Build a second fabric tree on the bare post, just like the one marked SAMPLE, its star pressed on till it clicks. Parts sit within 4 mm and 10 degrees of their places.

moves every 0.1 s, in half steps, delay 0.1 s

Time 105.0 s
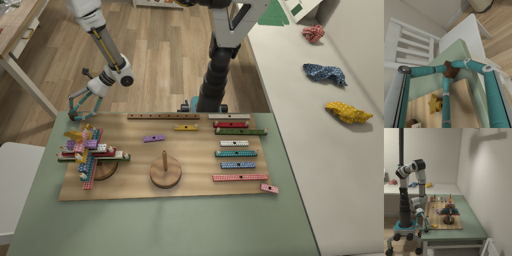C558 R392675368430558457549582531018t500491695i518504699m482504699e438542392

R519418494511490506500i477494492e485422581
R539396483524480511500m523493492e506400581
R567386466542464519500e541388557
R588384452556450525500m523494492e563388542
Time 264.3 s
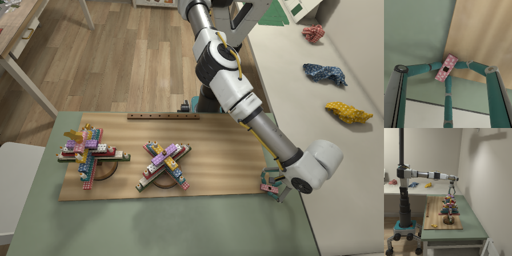C558 R593677297500600500522500598029t500478699i519511700m485510700e527585355

Rt500533487i464478482m533480483
R500488503t500536484i469475482m532475481
R498470504t500536484i481476487m527478483
R488442505500502500500t500533486i474477483m528477482
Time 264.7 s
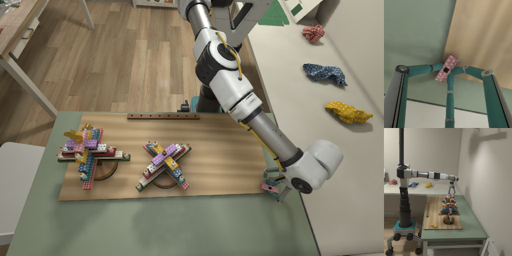C558 R592676297500600500522500598013t500483698i503510695m495510696e527584355

R471416507500506500500t500532487m527477483
R447396510500510500500
R420388513500514500500t500533486
R399388517500518500500
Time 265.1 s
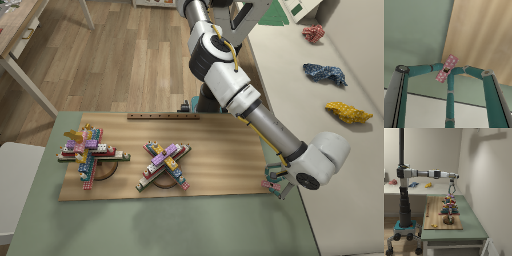C558 R587663297500600500525500597013t500483698i503510695m496510696e516574353

R385394519500520500500
R375402520501522501500
R369408523501522501500e376440521
R366416522501522501500e377446529
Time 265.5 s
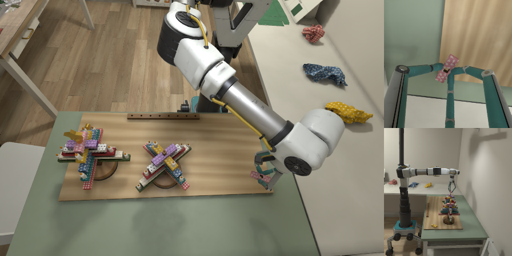C558 R568646300500600499536501593013t500483698i503510695m496510696e494563355

R362422524500522503500e381452536
R359426524501524501500e384460542
R356432523501524501500
R355436525501526501500
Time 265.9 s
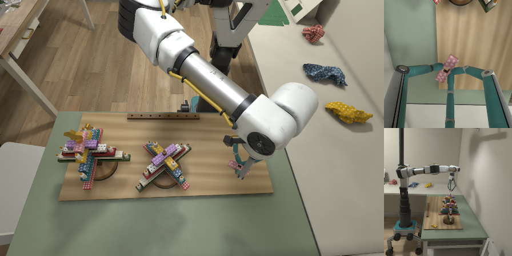C558 R545634303500600499548501588013t500483698i503510695m496510696e474555361

R355442525500526503500
R352446525500526503500
R350450523500526503500
R356458523501524501500
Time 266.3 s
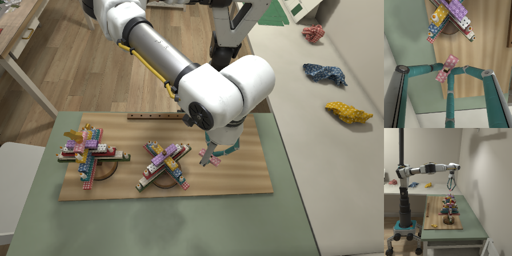C558 R521625306499600498560502580013t500483698i503510695m496510696e455552371

R366468522500522500500
R390484519500518500500e435500554
R416498515500514503500e453504540
R449508509500510503500
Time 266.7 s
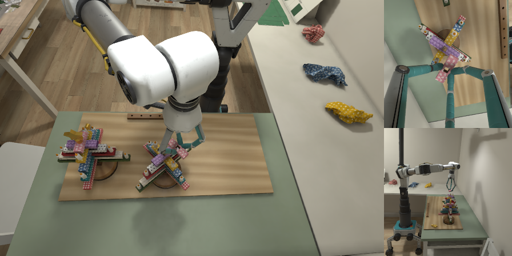C558 R499620309499600498569502572013t500483698i503510695m496510696e443552381

R476506506
hold
hold
hold
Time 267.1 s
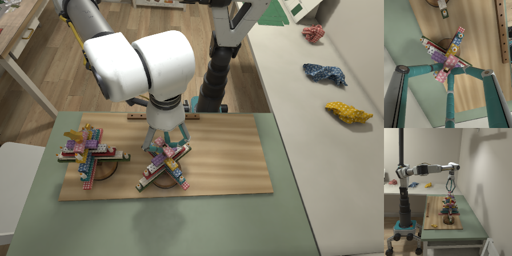C558 R494622310498600498572503570013t500483698i503510695m496510696e442553382

hold
R501496501500486500500
R500494503501472501500
R500494503501452501500
R501494504503440500500
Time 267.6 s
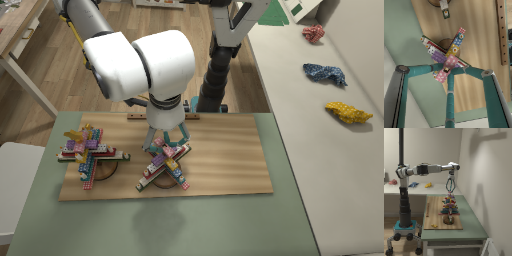C558 R494621310498600498565503576013t500483698i503510695m496510696e442553382

R501498504503442500500
R501502504503452500500
R501502504501468501500
hold
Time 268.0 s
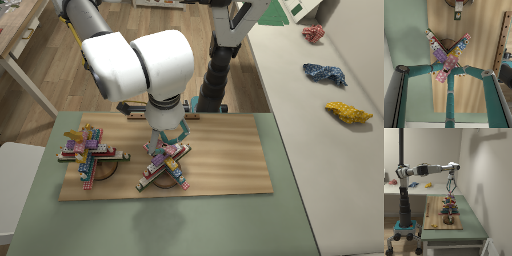C558 R494621310498600499539501592013t500483698i503510695m496510696e442554382

hold
hold
R501498501
hold
R501498501499516499500
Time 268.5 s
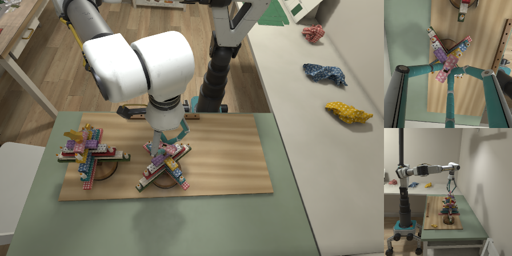C558 R493622310498600499535501594013t500483698i503510695m496510696e442554382

R503500500499544499500
R503504500496564498500
R503510497497568500500e499502501
R503516497497554500500e497502503
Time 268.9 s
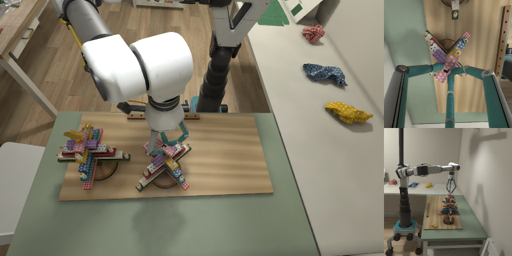C558 R494623310498600499559502580013t500483698i503510695m496510696e441554382

R503520500499532499500e500506497
R503518503e497508500
R503514503
R501504501500502500500
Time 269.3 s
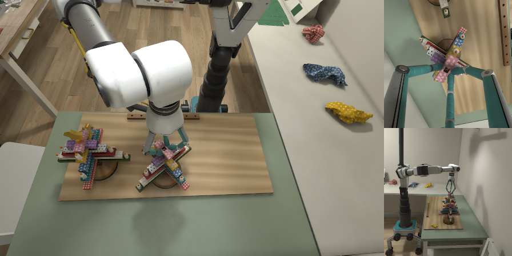C558 R494626310499600499570502571013t500483698i503510695m496510696e441555382

hold
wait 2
R503498503
R503500503
R503504503
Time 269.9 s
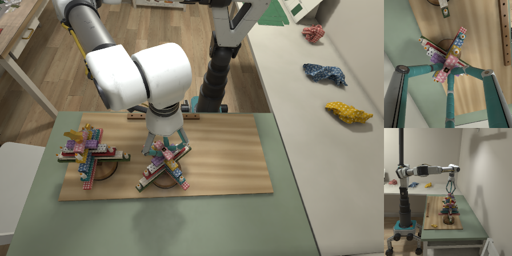C558 R494626309499600499570502571013t500483698i503510695m496510696e441555382

R503508503
R501510501
R501514501
R501498501t500532487
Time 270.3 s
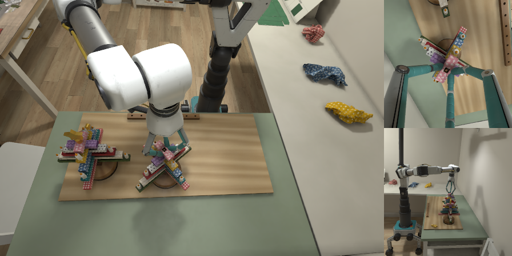C558 R494627309499600498570502571013t500483698i503510695m496510696e441555382

hold
hold
hold
hold
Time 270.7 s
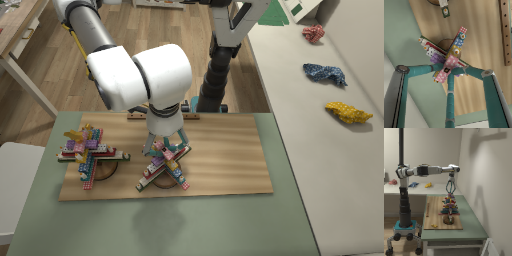C558 R494627309499600499570502571013t500483698i503510695m496510696e441555382

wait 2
R503496503
R501494501
R501496501
R501498501
R503502503
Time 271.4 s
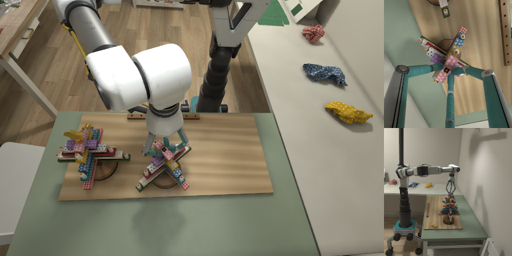C558 R493627309499600499570502571013t500483698i503510695m496510696e441555382

R503508503
R503510503
R503512503
R503510503
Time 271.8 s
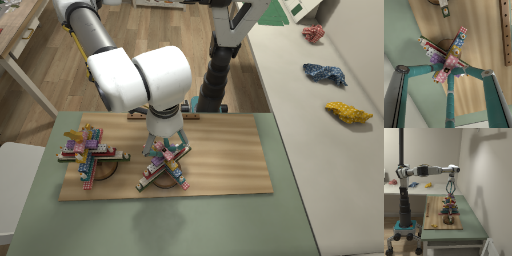C558 R494628309499600499570502571013t500483698i503510695m496510696e441556382

R503510503
hold
hold
hold
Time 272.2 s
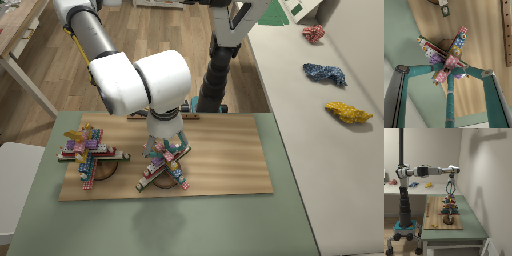C558 R494630309498600499570502571013t500483698i503510695m496510696e441556382

hold
Rt500525491i480482488m521482488
Rt500508498i493494497m507494497
Rt500499500i501500500m499500500
Rt500499500i501501500m499501500
